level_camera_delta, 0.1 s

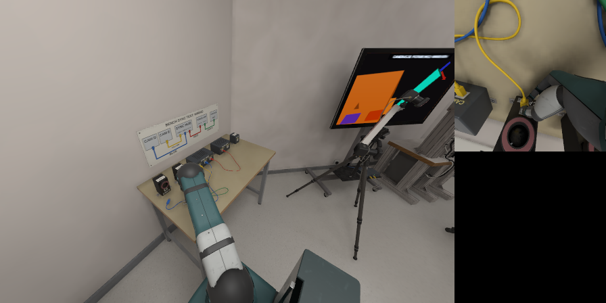R -304 787 808, -35 7 94, -9 99 -11, 2, tips 15 33 124, 16 58 126, 6 44 67. Base. Head -53 34. Camera 826, 0 56 83, 100 0 0

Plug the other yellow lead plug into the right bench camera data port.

R497499498501499500498t500506498i501494498m500500500 B500500500
